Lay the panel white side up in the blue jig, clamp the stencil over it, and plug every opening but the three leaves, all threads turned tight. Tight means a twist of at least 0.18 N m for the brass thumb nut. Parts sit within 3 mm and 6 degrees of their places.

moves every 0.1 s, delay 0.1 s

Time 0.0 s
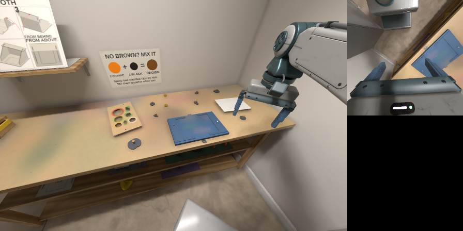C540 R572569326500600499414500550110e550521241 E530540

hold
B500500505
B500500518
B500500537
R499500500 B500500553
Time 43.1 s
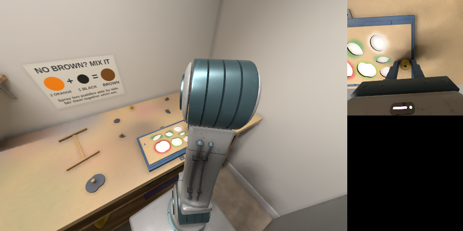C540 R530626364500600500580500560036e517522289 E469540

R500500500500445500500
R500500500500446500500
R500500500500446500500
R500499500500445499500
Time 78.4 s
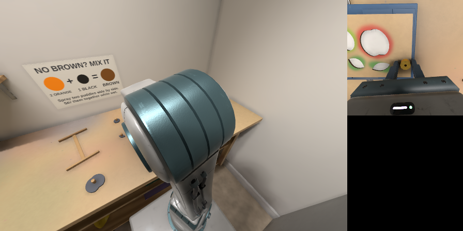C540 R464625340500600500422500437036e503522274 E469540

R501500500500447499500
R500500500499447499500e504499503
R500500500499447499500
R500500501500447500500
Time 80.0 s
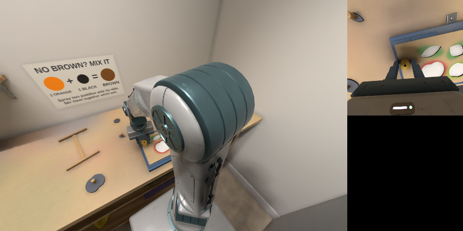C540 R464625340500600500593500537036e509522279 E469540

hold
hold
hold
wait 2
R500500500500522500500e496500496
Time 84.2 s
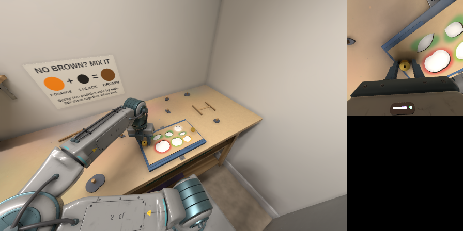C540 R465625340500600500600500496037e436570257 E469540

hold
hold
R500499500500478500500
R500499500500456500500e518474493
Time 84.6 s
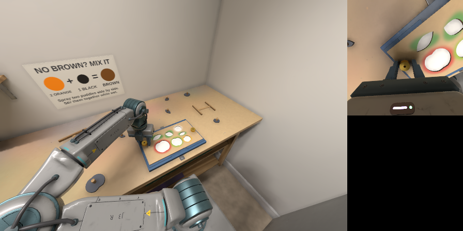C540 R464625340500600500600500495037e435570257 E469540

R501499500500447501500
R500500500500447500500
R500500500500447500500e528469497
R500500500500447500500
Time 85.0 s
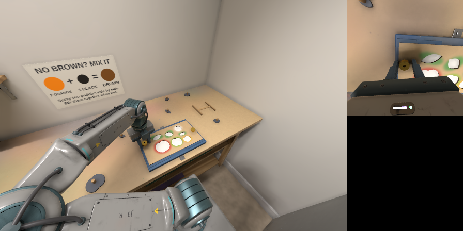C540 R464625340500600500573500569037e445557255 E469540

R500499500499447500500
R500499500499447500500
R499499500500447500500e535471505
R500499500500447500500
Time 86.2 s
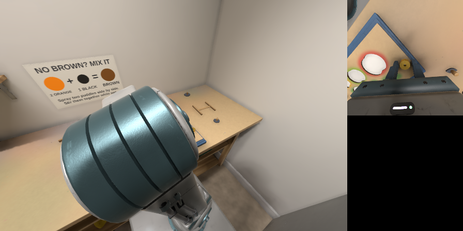C540 R465625340500600500400500501037e493525268 E469540

R500500500500447499500
R500499500500448499500e515497510
R500499500500448500500
R500500500500447500500
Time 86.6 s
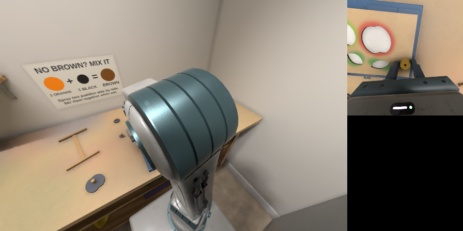C540 R464625340500600501429501430037e503522274 E469540

R501500500500447499500
R500500500500447499500e503500502
R500499500500447499500
R500499500499447499500
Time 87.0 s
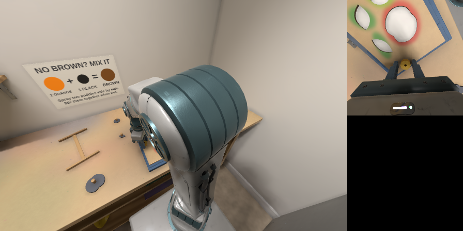C540 R465625340500600501500501400037e506522276 E469540

R500500500499447499500
R500500500500447500500
R500500499500447500500
R500500500500447500500
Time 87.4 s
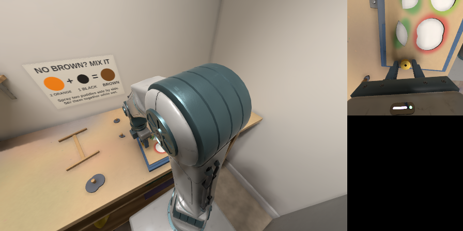C540 R465625340500600500564500423037e508522277 E469540

R500500501500447499500
R500500500500447499500
R500500500500447500500
R501500500500451500500
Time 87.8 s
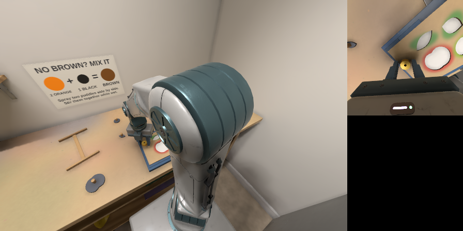C540 R464625340501600500600499491037e509522278 E469540

R500499500500469500500
hold
R500500500
R500500500500500500463
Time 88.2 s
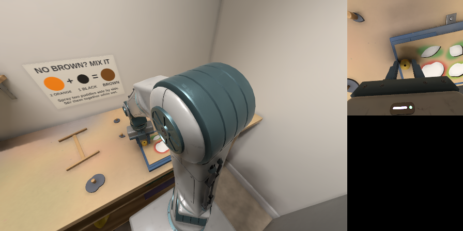C540 R465625340500600500593500537037e509522278 E469540

R500500500
hold
hold
hold
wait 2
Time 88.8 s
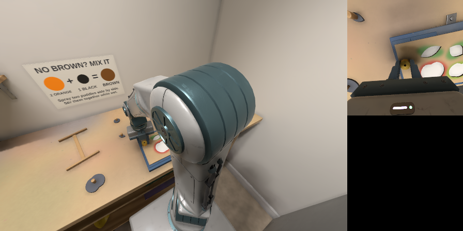C540 R464625340500600500593500538026e509522278 E469540

hold
R500500500500522500500e496500498
R500500500500544500500
R500500500500553500500
R500500500500553501500
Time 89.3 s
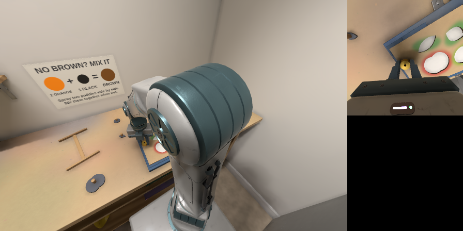C540 R465625340500600500600500507026e508522278 E469540

R500500500500553501500
R500500500500553501500
R500500500501553501500
R500500500501553500500
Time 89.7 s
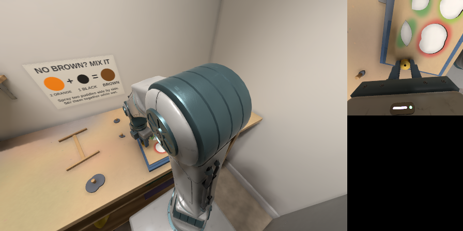C540 R465625340500600500568500427026e508522278 E469540

R500500500501553500500e495501497
R499500500500553501500
R499500501501553501500
R499500501501553501500
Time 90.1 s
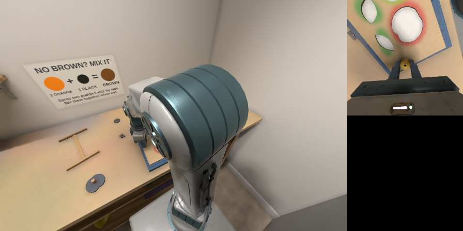C540 R465625340500600500496500400026e507522277 E469540

R499501501501553500500e493501495
R500501501501553500500
R500501501500554500500
R500501500501553500500
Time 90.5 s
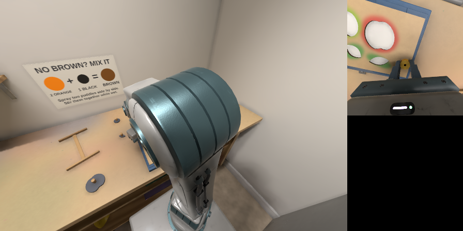C540 R465625340500600500426500432025e504522275 E469540

R500501500501553500500e482503487
R500501500501553500500
R500501500501553500500
R500502500501553500500e464511480
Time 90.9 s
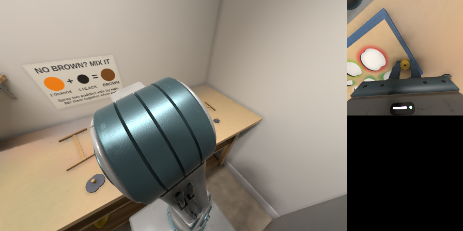C540 R464625340500600500400500505025e498523271 E469540

R500502501501553500500
R500502501501553500500
R500502501501553500500e457522480
R500502501501553500500
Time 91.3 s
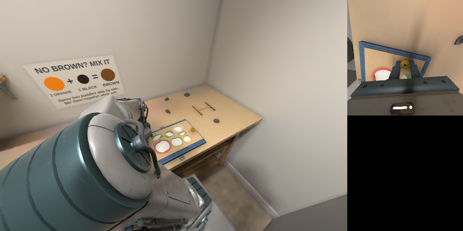C540 R464625340500600499433501574025e482529263 E469540

R500503501501553500500
R501503501501553500500
R501503501501553499500
R501503501501554499500e458534492
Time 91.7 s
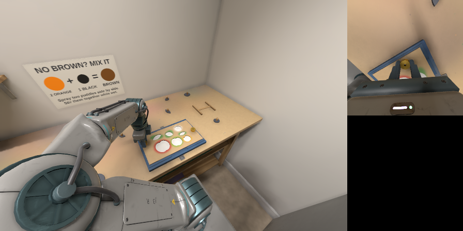C540 R464624340499600499506501600025e465539257 E469540

R501503501501554499500
R501503501501553499500
R501503501501553499500
R501504501501553498500e467538502
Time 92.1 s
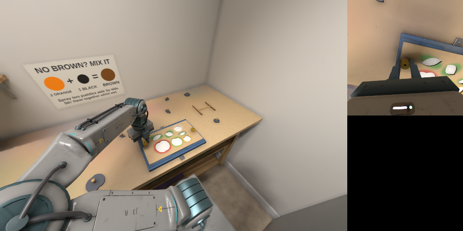C540 R464624340499600499569501573025e450552255 E469540

R501504502501553498500e468540504
R501504502501549498511e474536505
R501504502501531499500e484524503
R501503501501512499500
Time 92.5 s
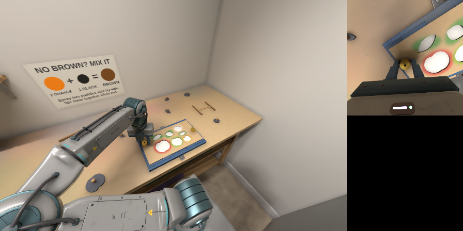C540 R464625340500600500600500499036e438567256 E469540

hold
hold
hold
R500499500500476500500
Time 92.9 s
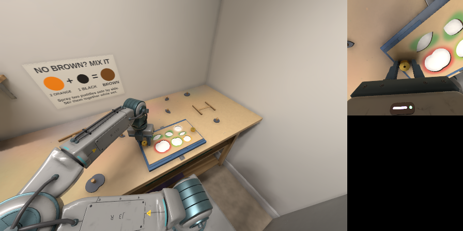C540 R465625340500600500600500494036e436570257 E469540

R500499500500453500500
R500499500499444500500e526465494
R500500500499444500500
R500500500500444500500
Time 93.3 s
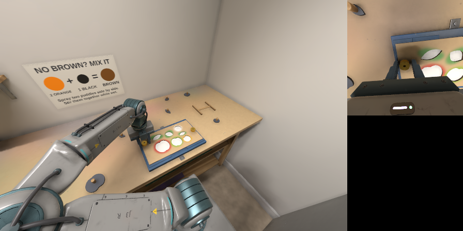C540 R465625340500600500583500556036e444559255 E469540

R500499499500444500500
R499499500500445500500e535468502
R500499500499445500500
R500499500499444500500
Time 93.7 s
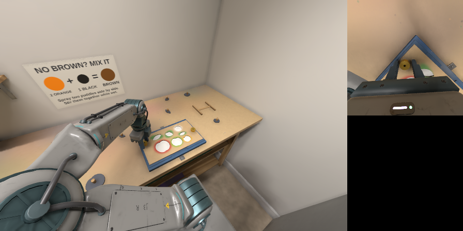C540 R465625340500600501515499599036e458545255 E469540

R500499500500444500500e540472511
R500500500500444500500
R500500500500445500500
R500499500499445500500
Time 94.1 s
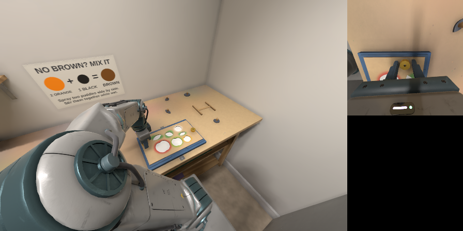C540 R465626340500600501436500577036e476532260 E469540

R500499500499444500500e541484519
R500499500500444500500
R500499500500445500500
R500499500500445499500
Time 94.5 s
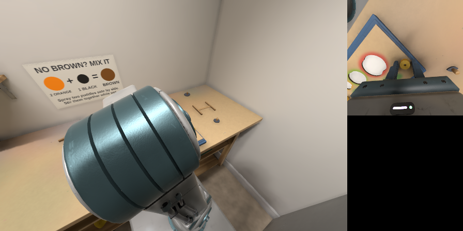C540 R465625340500600500400500505036e494525268 E469540

R500500500500445499500e520495513
R500500500500444499500
R500500500500444500500
R500500500499445500500
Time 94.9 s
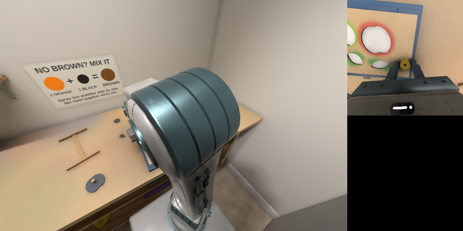C540 R464625340500600501429501429036e504522275 E469540

R500499499500445499500e503500502
R501499500500444499500
R501499500500444499500
R500500500500444500500
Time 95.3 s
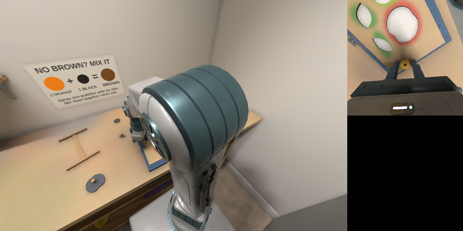C540 R465625340500600500494501400036e507522276 E469540

R500500500500444500500
R500500500500444499500
R500500501500444499500
R500500500500444499500e499500500
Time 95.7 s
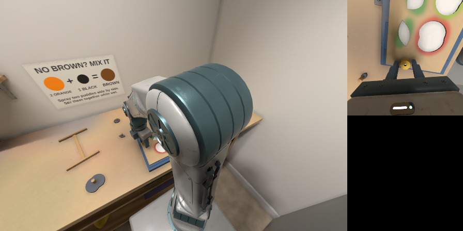C540 R465625340500600500570500429036e508522277 E469540

R500500500500444499500
R500500500499445500500
R500500500499448500500
R500500500500467500500
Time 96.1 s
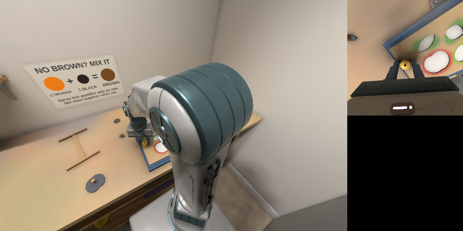C540 R465625340500600500600500503036e509522278 E469540

hold
R500500500500498500500
R500500500500500500464
hold
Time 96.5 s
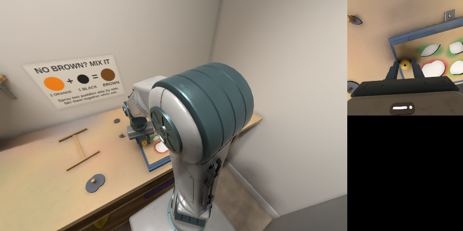C540 R465625340500600500594500533036e509522278 E469540

hold
hold
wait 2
R500500500500523500500
R500500500500545500500
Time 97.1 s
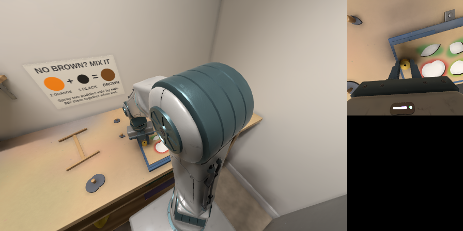C540 R465625340500600500596500529026e509522278 E469540

R500500500500554501500
R500500500501554501500e496501496
R500500500501555501500
R500500500500555501500
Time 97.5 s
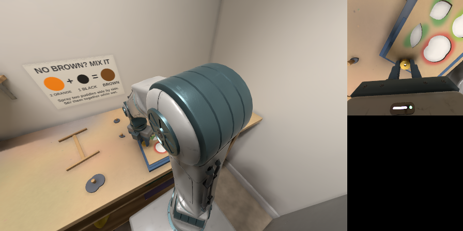C540 R465625340500600500592500461026e508522278 E469540

R500500500500554501500
R500500500500555501500
R499500500500555501500e495501496
R499500501501555501500
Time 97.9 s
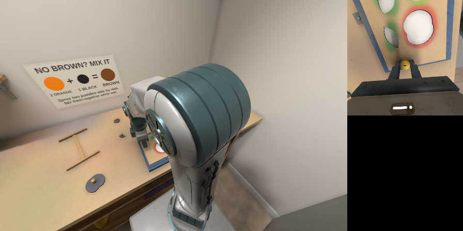C540 R465625340500600500525500403026e508522277 E469540

R499500501501555500500
R499500501501554501500
R500500501501554501500
R500500501501555500500
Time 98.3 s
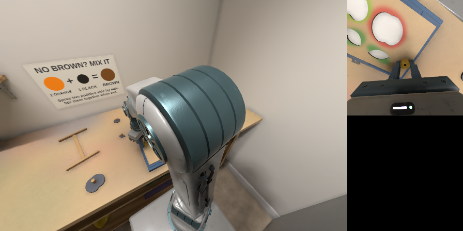C540 R464625340500600500447500415025e506522276 E469540

R500500501501555500500e488501492
R500500501501555500500
R500500500501555500500
R500501500501554500500e473507481
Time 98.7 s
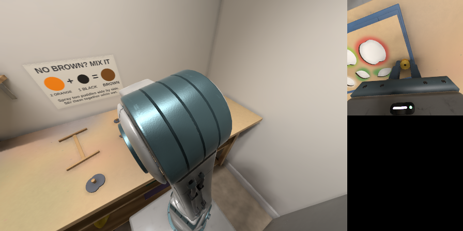C540 R465625340500600500402500481025e502523274 E469540

R500501500501554500500
R500501501501554500500
R500501501501555500500
R500502501501555500500e454520478
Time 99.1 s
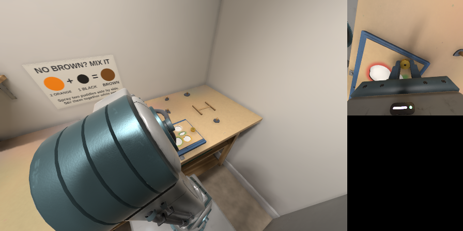C540 R464625340500600499413500549025e489526266 E469540

R500502501501554499500
R501502501501554499500
R501502501501555499500
R501502501501555499500
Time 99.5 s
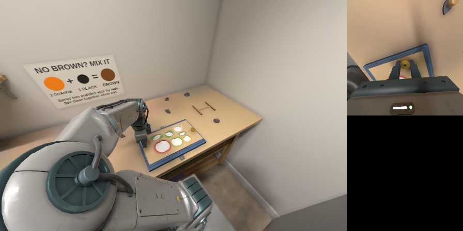C540 R465625340500600499486501599025e471535258 E469540

R501502501501555499500
R501503501501555499500
R501503501501554499500e461537496
R501503501501554499500
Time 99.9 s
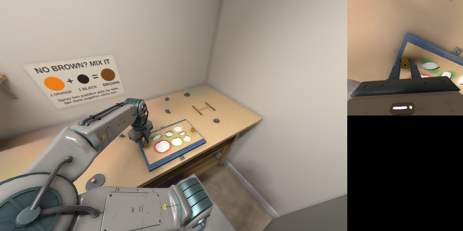C540 R464625340499600499562501578025e454548255 E469540

R501503501501555499500
R501503501501552499500
R501503501501534499500
hold
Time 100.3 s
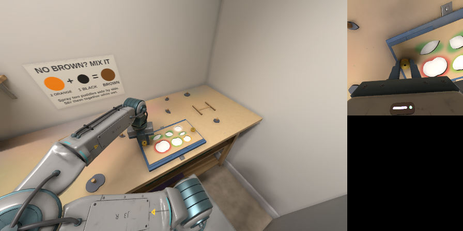C540 R464624340500600500599501517026e442562255 E469540

hold
hold
R501503501500502499510
hold
hold
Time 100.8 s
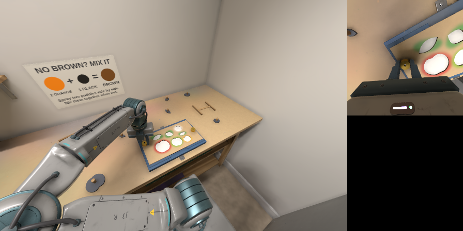C540 R464625340500600500599500512027e440564256 E469540

hold
hold
hold
R500499499500478500500e509488497
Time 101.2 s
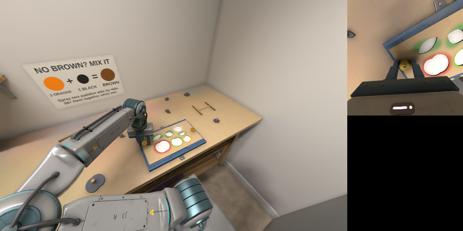C540 R465625340501600500599499510036e439565256 E469540

R500499499500456500500
R501499500500448501500
R500500500499448500500e530468499
R500500500499447500500
